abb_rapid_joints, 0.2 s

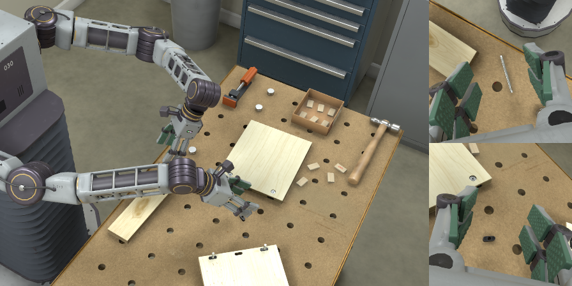R joints 74 -5 -41 38 -127 54 -17, 874 92 96, 57 53 -62, 68 -73 0, 65. L joints 76 35 -62 80 101 -108 93, 591 145 86, -31 -31 -90, -71 70 0, 65. Torso joints 273. Camera 1207 -827 1373, -29 61 -74, 88 48 5
T_ROB_R: MoveAbsJ [73.7,-4.8,-41.3,38.5,-127.5,53.6,-16.5], vmax, fine, tool0;
T_ROB_R: g_MoveTo 65.3;
T_ROB_L: MoveAbsJ [75.8,35.0,-61.5,79.8,101.2,-107.7,92.9], vmax, fine, tool0;
T_ROB_L: g_MoveTo 65.3;
Set_torso [272.8];

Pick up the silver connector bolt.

T_ROB_R: MoveAbsJ [72.9,-4.9,-41.5,37.9,-127.5,52.7,-17.1], vmax, fine, tool0;
T_ROB_R: g_MoveTo 37.0;
T_ROB_L: MoveAbsJ [76.0,36.0,-63.9,79.8,101.9,-105.6,92.0], vmax, fine, tool0;
T_ROB_L: g_MoveTo 25.3;
Set_torso [274.6];
